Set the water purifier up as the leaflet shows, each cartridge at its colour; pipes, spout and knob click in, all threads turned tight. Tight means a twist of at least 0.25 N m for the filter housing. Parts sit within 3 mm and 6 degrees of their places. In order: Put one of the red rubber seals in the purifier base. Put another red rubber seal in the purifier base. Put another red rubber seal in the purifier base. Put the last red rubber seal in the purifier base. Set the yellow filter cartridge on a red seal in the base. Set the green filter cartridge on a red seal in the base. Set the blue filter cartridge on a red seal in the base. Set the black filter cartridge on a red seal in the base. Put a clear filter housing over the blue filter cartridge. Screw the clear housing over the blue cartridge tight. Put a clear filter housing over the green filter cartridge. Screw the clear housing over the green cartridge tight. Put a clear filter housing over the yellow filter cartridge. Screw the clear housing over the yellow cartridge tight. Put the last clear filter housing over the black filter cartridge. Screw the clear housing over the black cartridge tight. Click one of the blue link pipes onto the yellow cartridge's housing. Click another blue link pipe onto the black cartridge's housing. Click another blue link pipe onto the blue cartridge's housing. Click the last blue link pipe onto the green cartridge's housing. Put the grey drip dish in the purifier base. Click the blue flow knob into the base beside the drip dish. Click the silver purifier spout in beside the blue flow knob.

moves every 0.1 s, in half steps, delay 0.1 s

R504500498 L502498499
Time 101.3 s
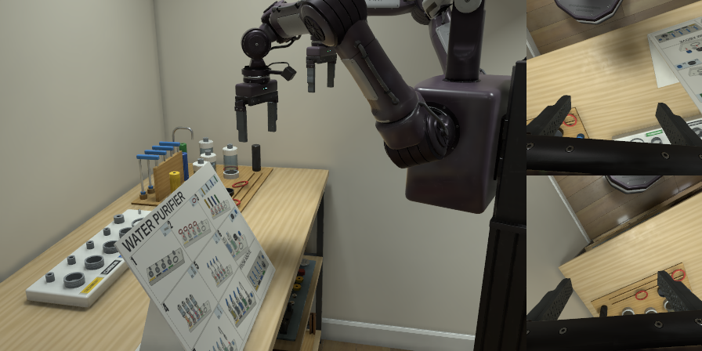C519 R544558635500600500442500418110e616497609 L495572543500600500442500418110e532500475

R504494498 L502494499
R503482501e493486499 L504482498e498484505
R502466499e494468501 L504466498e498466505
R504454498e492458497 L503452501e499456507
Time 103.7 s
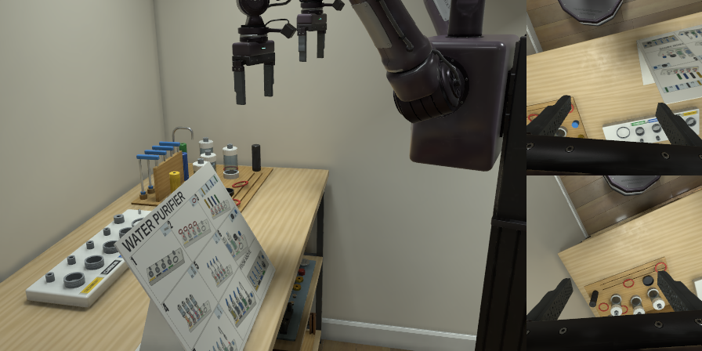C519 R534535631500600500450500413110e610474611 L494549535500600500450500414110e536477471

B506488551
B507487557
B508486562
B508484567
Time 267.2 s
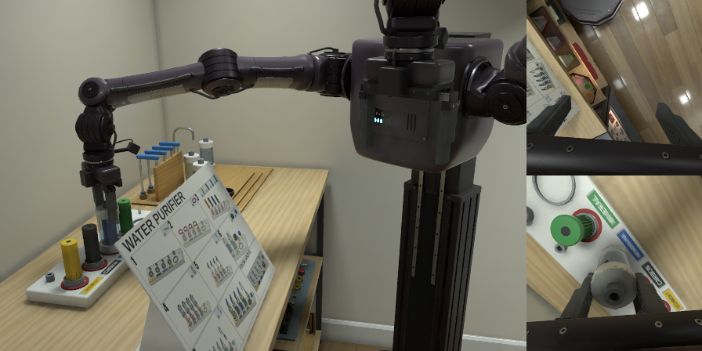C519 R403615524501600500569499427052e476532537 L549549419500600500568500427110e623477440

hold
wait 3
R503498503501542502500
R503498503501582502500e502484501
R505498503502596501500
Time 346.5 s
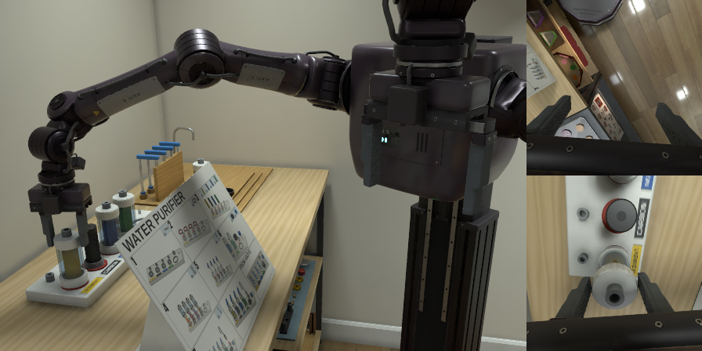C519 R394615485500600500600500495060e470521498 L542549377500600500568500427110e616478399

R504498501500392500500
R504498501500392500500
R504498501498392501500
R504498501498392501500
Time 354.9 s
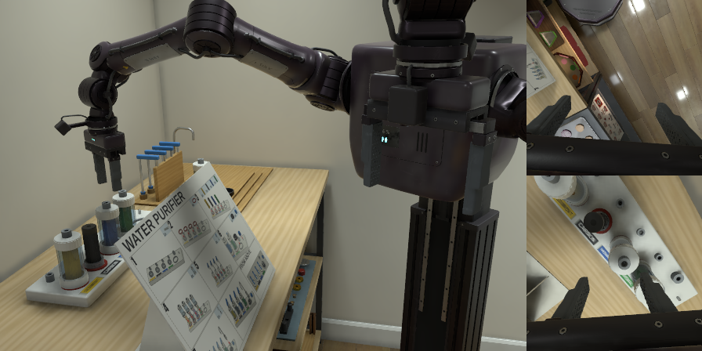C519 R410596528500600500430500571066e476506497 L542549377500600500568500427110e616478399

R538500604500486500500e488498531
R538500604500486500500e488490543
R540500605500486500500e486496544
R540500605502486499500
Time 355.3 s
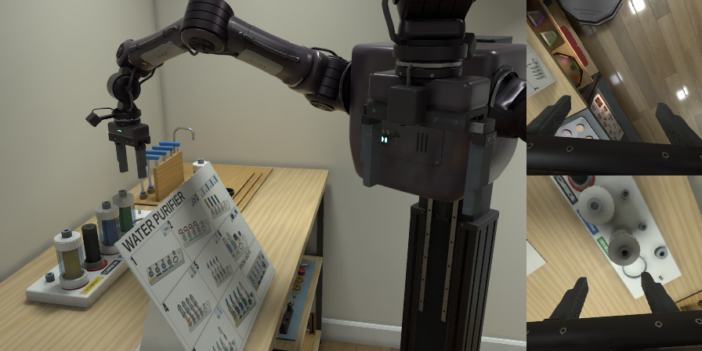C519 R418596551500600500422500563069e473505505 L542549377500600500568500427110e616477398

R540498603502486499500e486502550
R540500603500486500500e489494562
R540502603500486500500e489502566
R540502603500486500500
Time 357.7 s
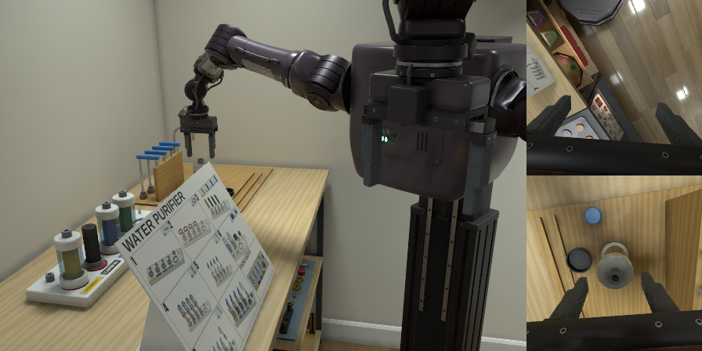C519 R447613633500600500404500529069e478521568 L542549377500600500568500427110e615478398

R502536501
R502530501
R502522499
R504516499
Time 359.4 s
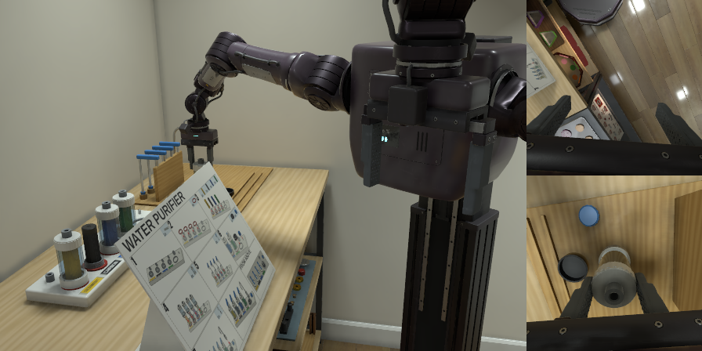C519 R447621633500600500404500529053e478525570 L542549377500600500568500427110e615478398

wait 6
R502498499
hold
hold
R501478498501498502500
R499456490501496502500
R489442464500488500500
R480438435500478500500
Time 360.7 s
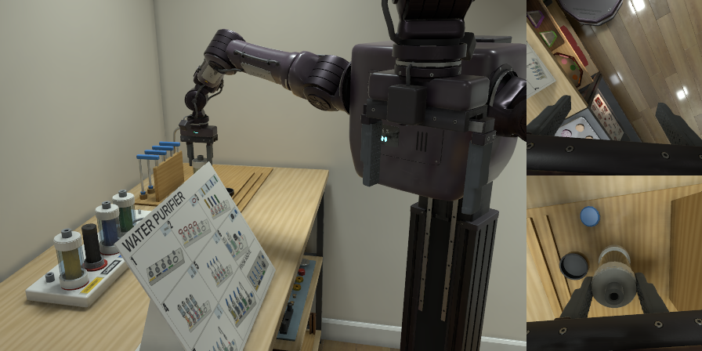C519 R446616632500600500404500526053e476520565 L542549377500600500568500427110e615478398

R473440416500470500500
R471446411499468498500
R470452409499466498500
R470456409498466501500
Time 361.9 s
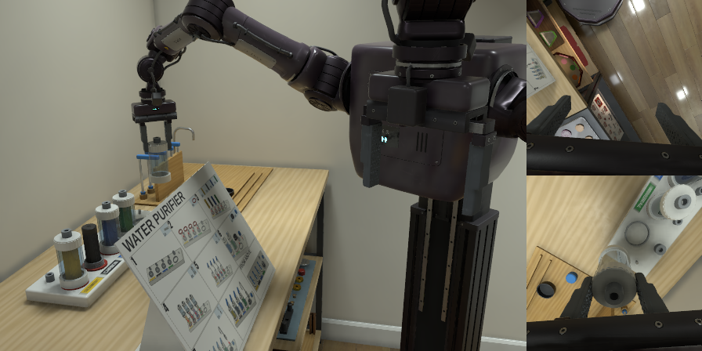C519 R424588574500600500410500456053e473499519 L542549377500600500568500427110e615478398

R467466404500464500500e522476464
R467468404500464500500e520484469
R466470402498464501500e513494469
R466472402498464501500e509496474
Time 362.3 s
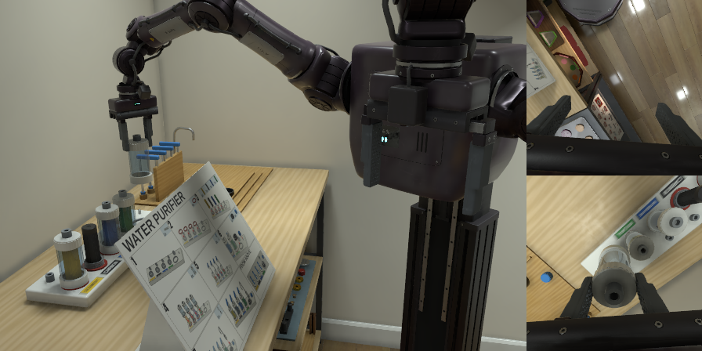C519 R416580550500600500428500431053e479494508 L542549377500600500568500427110e615478399

R468476401500464500500e510490486
R467480399500464500500e508494491
R465486400498464501500
R466494402498464501500
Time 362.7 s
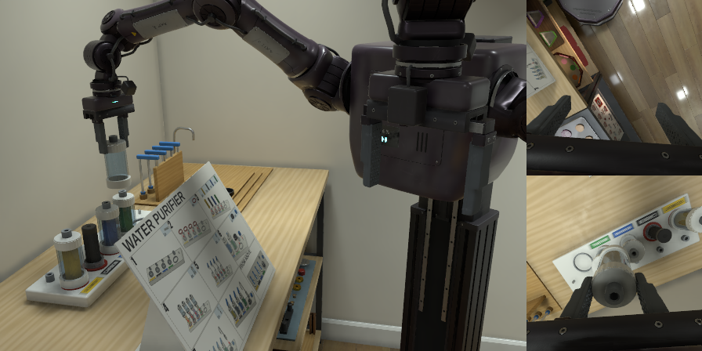C519 R408576530500600500447501415053e480493505 L542549377500600500568500427110e615478398

R468508409499468502500
R474522420501472502500
R484540440500478500500
R490550461498484501500
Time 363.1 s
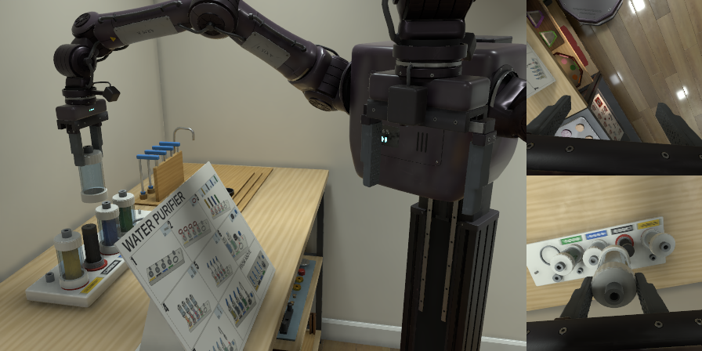C519 R401578510500600501470500405053e478498502 L542549377500600500568500427110e616478398

R496544480
R502530493
R504514501500500500500
hold
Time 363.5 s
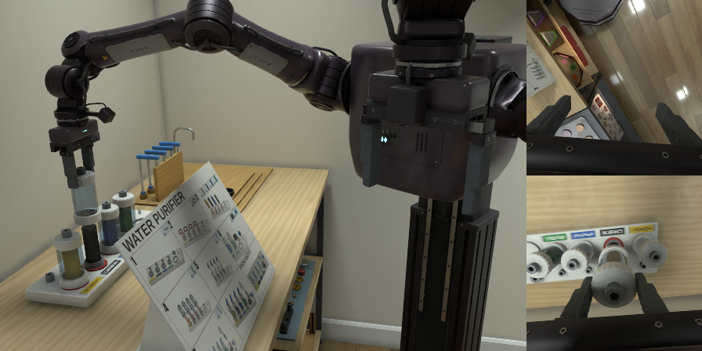C519 R399588504500600500477500403053e475505500 L542549377500600500568500427110e616477399

hold
hold
hold
R502514501
R501534502
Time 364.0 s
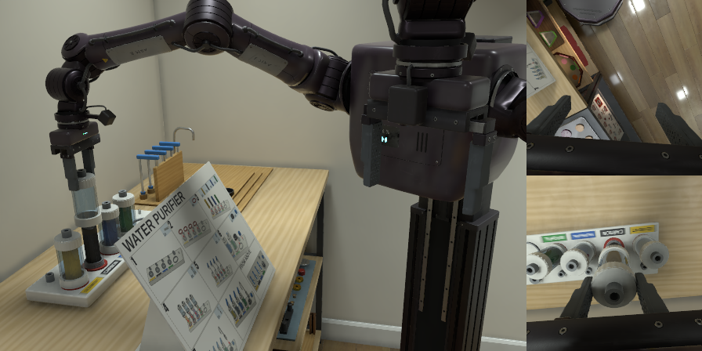C519 R399588505500600500477500403053e475505500 L542549377500600500568500427110e616478399

R501552502
R502560499e489530493
R504562499
R504558501
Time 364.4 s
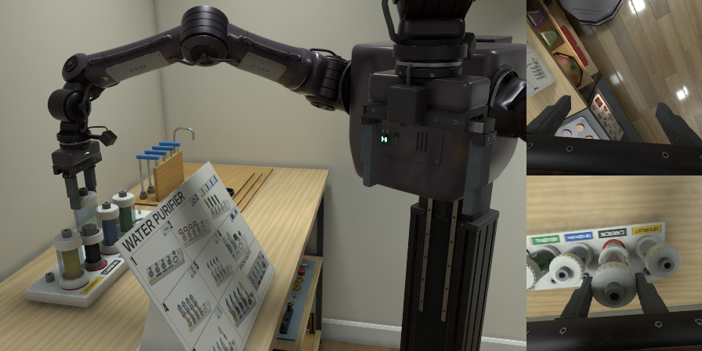C519 R398603505500600500477500403053e472512498 L542549377500600500568500427110e616477398

R504548501
R504534499
R504520499
R504510501
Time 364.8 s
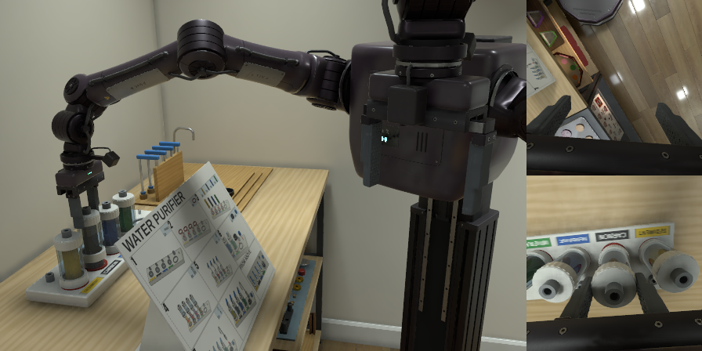C519 R398611505500600500477500403053e471516497 L542549377500600500568500427110e616477398

R504506501
R504504501
hold
hold
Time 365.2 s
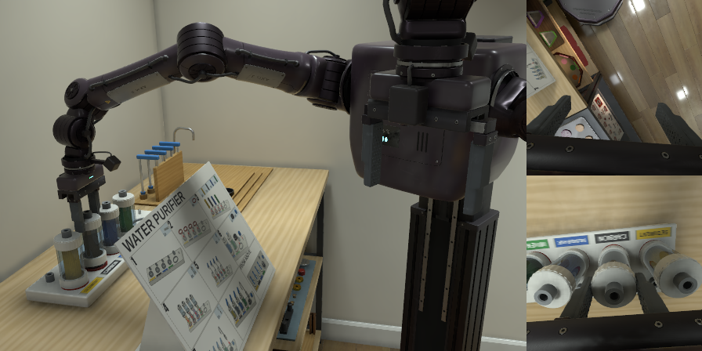C519 R399613505500600500477500403053e471518497 L542549377500600500568500427110e616477398

hold
R501500502501544502500
R501500502501588502500
R502500501500602500500
R502500501500604500500
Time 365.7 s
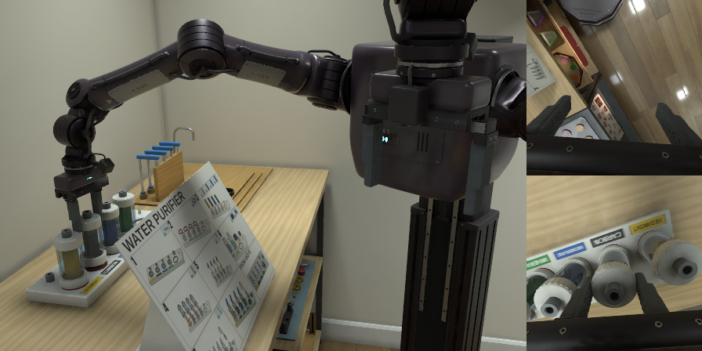C519 R399613505500600500447500415053e471516498 L542549377500600500568500427110e616477398

R502500499500604500500e498498507
R500500500500602500500
R500500500500602500500e497506503
R500500500500602500500e496510501
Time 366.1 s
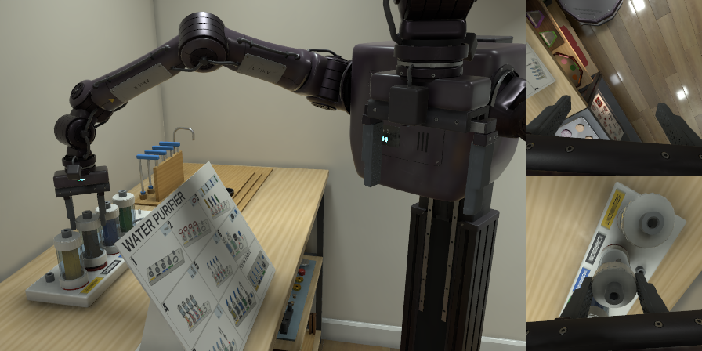C519 R399613505500600500401500488053e471513499 L542549377500600500568500427110e615477398

R500500500500602500500e496508501
R500500500500604500500e495508504
R500500500500604500500e495508504
R500500500500602500500e495506506
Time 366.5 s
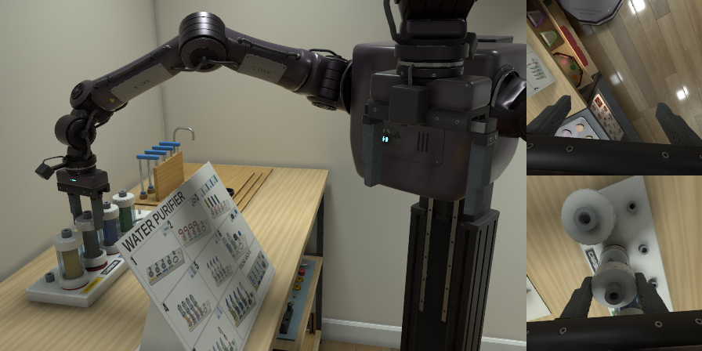C519 R399613505500600500416500554053e471513499 L542549377500600500568500427110e615477398

R498500501500602500500e495506506
R498500501500602500500e495506506
R498500501500604500500e495508504
R498500501500604500500e495508504
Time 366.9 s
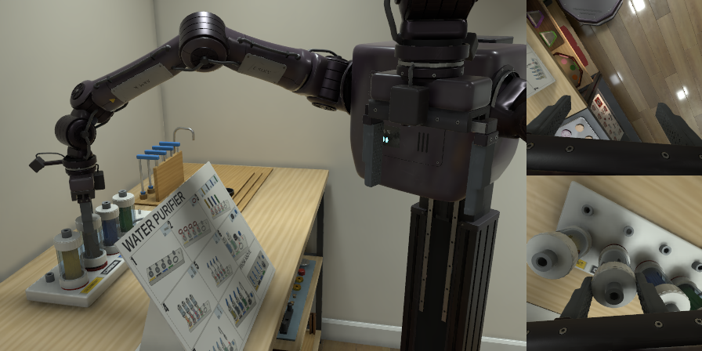C519 R399613505500600500489500599053e471513499 L542549377500600500568500427110e615478399

R498500501500602500500e496502507
R499500502500604500500e496504507
R499500502500604500500e495506506
R499500502500602500500e495508504
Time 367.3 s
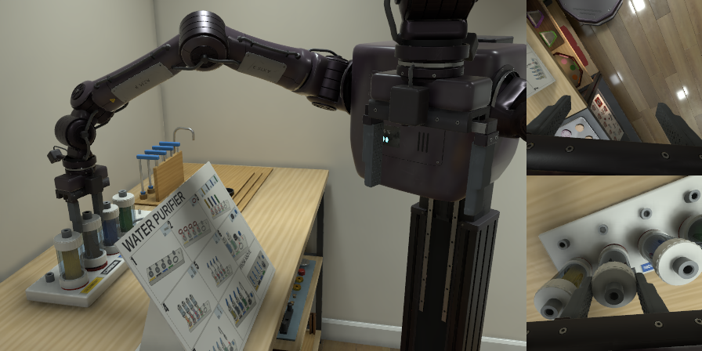C519 R399613505500600500555500584053e471513499 L542549377500600500568500427110e615478399

R499500502500602500500e495508504
R499500502500604500500e495506506
R499500502500604500500
R499500502500596500510
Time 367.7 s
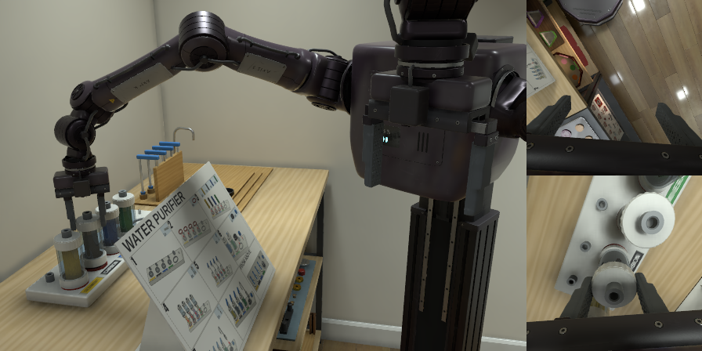C519 R399613504500600500599500510053e471512500 L542549377500600500568500427110e616478398

R499500502500558500508
R501500504500520500500
hold
hold
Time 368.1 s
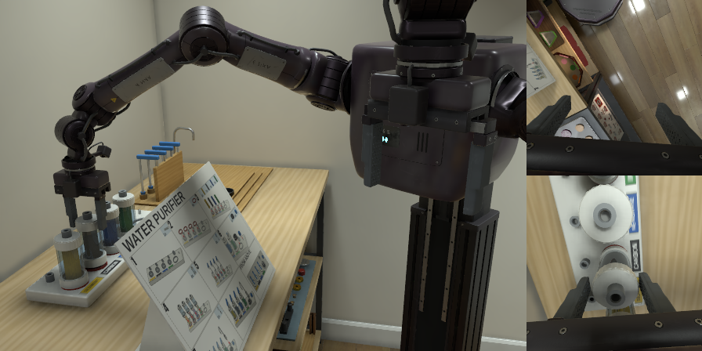C519 R399614505500600500596500474061e471510502 L542549377500600500568500427110e615478398

R504496499
hold
hold
hold
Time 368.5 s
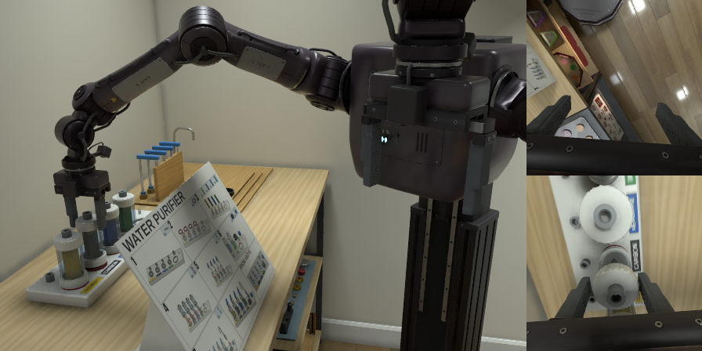C519 R399613505500600500597500474061e471510502 L542549377500600500568500427110e616478399

hold
hold
R502498499500454500500
R502498499500408500500
R504498499500392500500
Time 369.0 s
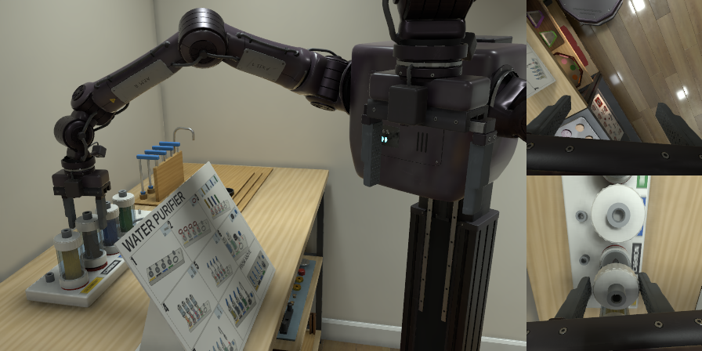C519 R398614505500600500600500509061e471513500 L542549377500600500568500427110e616478399

R504498501500390500500
R504498501500390500500
R504498501500392500500
R504498501498392501500
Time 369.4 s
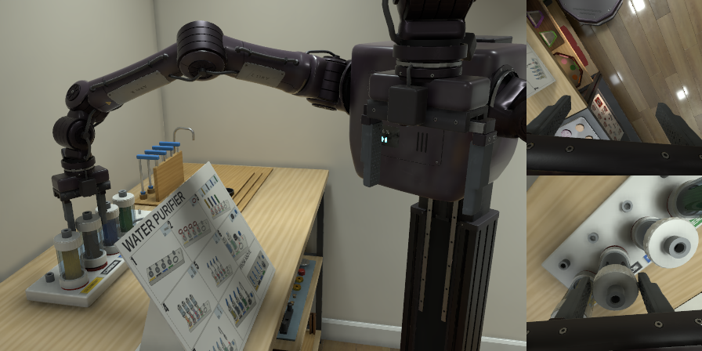C519 R399614505500600500568500573061e471517497 L542549377500600500568500427110e616478399

R504498501498392501500
R502498499500392500500
R504498499500392500500e494526500
R504498501500392500500e496514501
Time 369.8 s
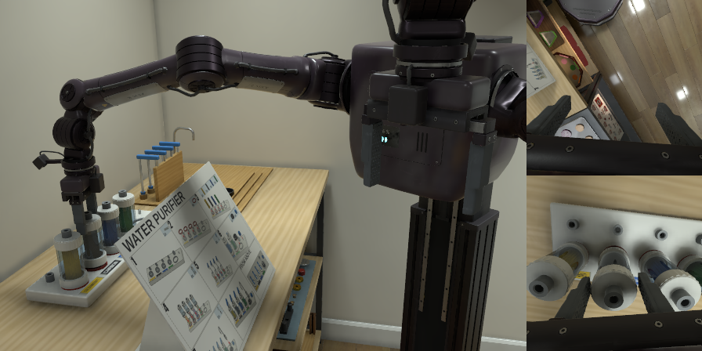C519 R398614505500600500492500600061e470523494 L542549377500600500568500427110e616478399

R504496501500392500500e497506503
R504496501500390500500e497502505
R504498501500390500500e497502505
R502498501500392500500e497502505
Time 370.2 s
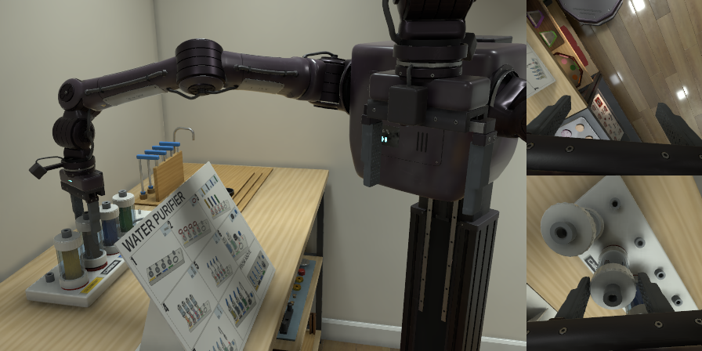C519 R399614505500600500420500560061e470524494 L542549377500600500568500427110e616477398

R502498499500392500500e497502505
R504498499498392501500e499504502
R504498501498392501500e499504502
R504498501500390500500e497502505
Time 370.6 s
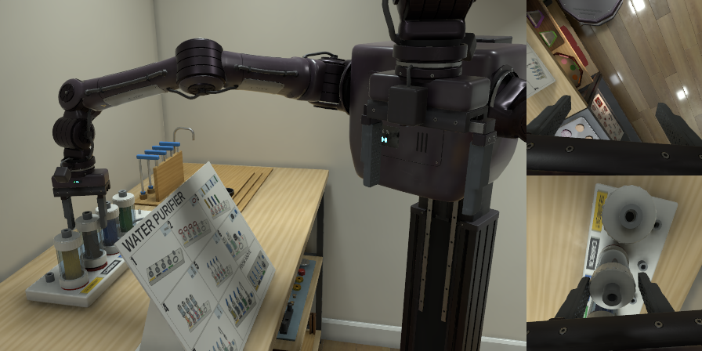C519 R398614505500600500402500482061e470524494 L542549377500600500568500427110e616478399

R504498501500390500500e497502505
R504496501500392500500e499502502
R504498501500392500500e497508503
R504498499500390500500e497508503
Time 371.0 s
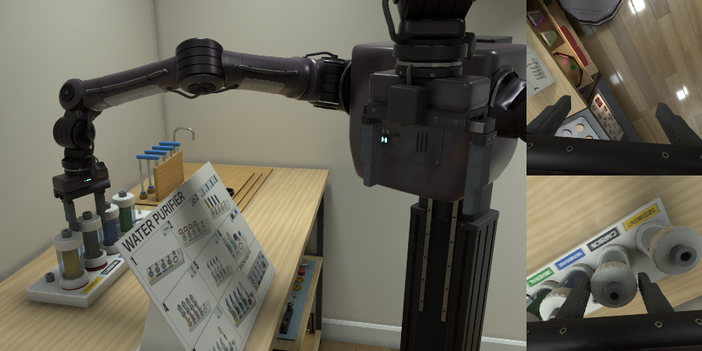C519 R399613505500600500447500415061e470524494 L542549377500600500568500427110e616478399

R502498499500390500500e497504505
R502498499500392500500e499498504
R504498501500400500500
R504496501500436500500
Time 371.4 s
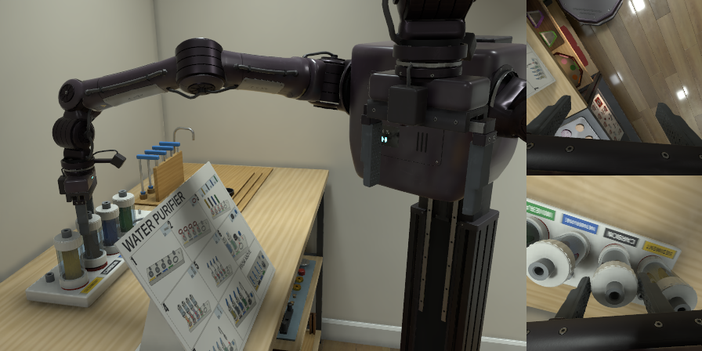C519 R398614505500600500526500404061e470524494 L542549377500600500568500427110e616477398

R504498501
hold
R504498501500500500460
R504498501500500500460
R504498501500500500460
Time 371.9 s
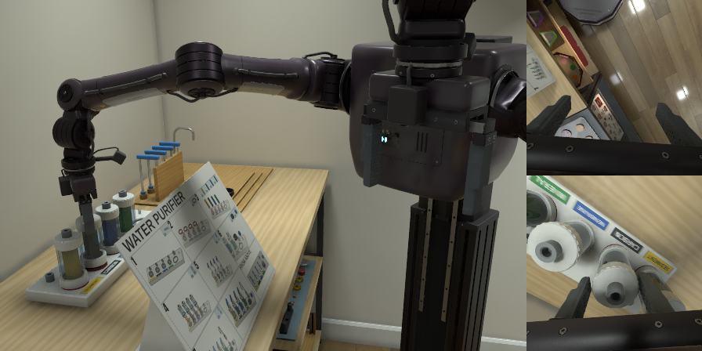C519 R399614505500600500544500410061e470526494 L542549377500600500568500427110e616477398

hold
R501498502501502502460
R501498502501502502490
R501498502501500502490
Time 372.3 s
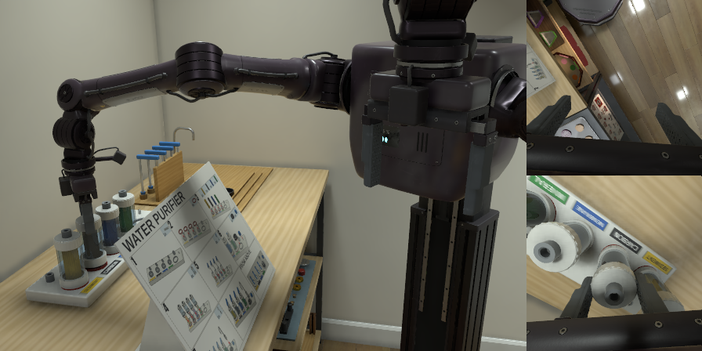C519 R399614505500600500544500410052e470526494 L542549377500600500568500427110e616477398

R501498502501500502490
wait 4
R501498502501546502500
R501498504501592502500e499478511
R501498504501608502500
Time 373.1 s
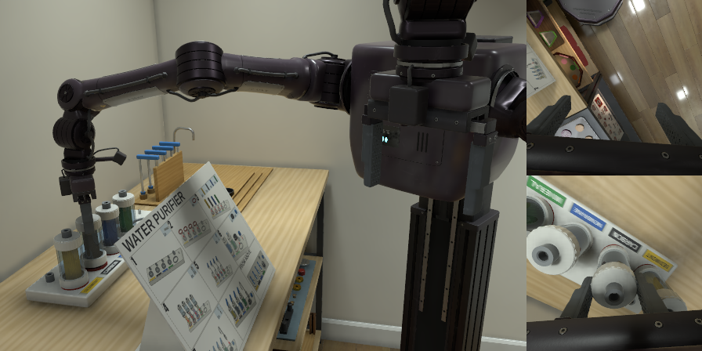C519 R399614505500600500531500405052e470525494 L542549377500600500568500427110e616477398

R501498502502610501500
R502498501502610499500
R502498501502610499500e499474519
R502498501502608499500
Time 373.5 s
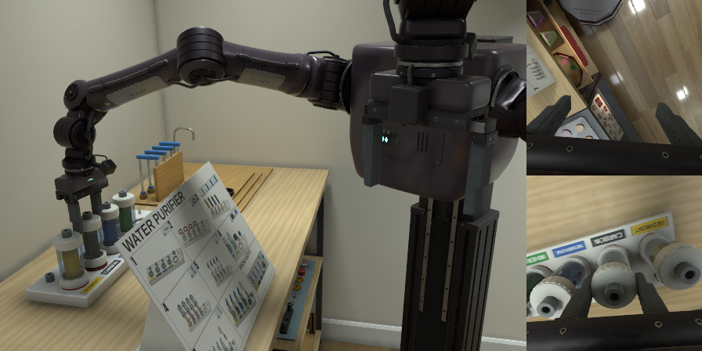C519 R399614505500600500442500419052e471517497 L542549377500600500568500427110e616477398

R502498501500608500500
R502498499500608500500e497494511
R500498500500608500500e495506506
R500498500500610500500e497506503
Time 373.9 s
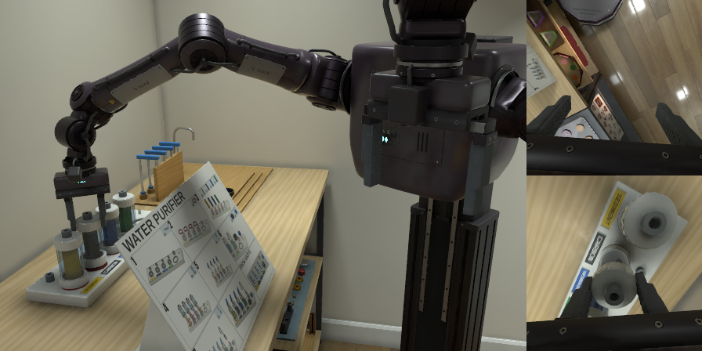C519 R399614505500600500402500478052e471514499 L542549377500600500568500427110e615478398

R500498500500610500500e497506503
R500498500500608500500e497506503
R500498500500608500500e495506506
R498498501500608500500e495506506
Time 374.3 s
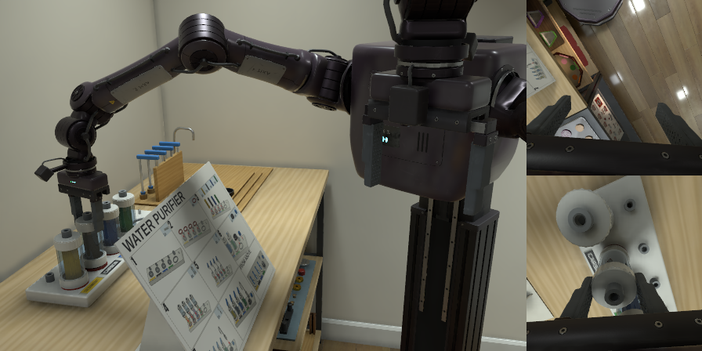C519 R399614505500600500418500558052e471514499 L542549377500600500568500427110e615478398

R498498501500608500500e495506506
R498498501500608500500e495506506
R498498501500610500500e496504507
R498498501500610500500e496502507
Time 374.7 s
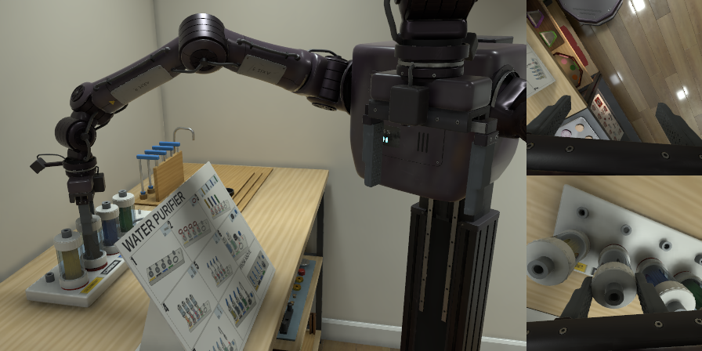C519 R399614505500600500498500600052e471514499 L542549377500600500568500427110e615478399

R498498501500608500500e497504505
R499498502500608500500e497506503
R499498502500610500500e497506503
R499498502500610500500e497506503
